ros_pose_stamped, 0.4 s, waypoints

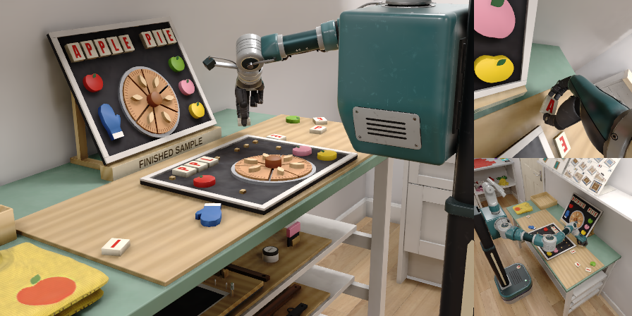R 643 -397 59, 1 -2 -100, 60 -80 3, 37, tips 15 20 124, 24 72 125, 6 72 125, -9 40 61, -21 40 54. Base. Camera -315 965 480, 56 -77 -30, -81 -58 -2
pose: {position: {x: 0.6431, y: -0.3968, z: 0.0590}, orientation: {x: 0.949, y: 0.316, z: 0.004, w: 0.013}}
gripper: {position: 0.0367}
thumb: {thumb_x: 0.0149, thumb_y: 0.0201, thumb_z: 0.1243}
index: {index_x: 0.0240, index_y: 0.0718, index_z: 0.1254}
middle: {middle_x: 0.0061, middle_y: 0.0718, middle_z: 0.1247}
ring: {ring_x: -0.0094, ring_y: 0.0401, ring_z: 0.0606}
little: {little_x: -0.0208, little_y: 0.0400, little_z: 0.0545}
base: {forward: 0.0000, left: 0.0000, turn_left: 0.000}

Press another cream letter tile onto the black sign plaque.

pose: {position: {x: 0.6204, y: -0.2873, z: 0.0661}, orientation: {x: 0.900, y: 0.437, z: 0.005, w: 0.013}}
gripper: {position: 0.0222}
thumb: {thumb_x: 0.0162, thumb_y: 0.0398, thumb_z: 0.1201}
index: {index_x: 0.0228, index_y: 0.0610, index_z: 0.1233}
middle: {middle_x: 0.0063, middle_y: 0.0619, middle_z: 0.1219}
ring: {ring_x: -0.0104, ring_y: 0.0401, ring_z: 0.0576}
little: {little_x: -0.0207, little_y: 0.0400, little_z: 0.0525}
base: {forward: 0.0000, left: 0.0001, turn_left: 0.000}
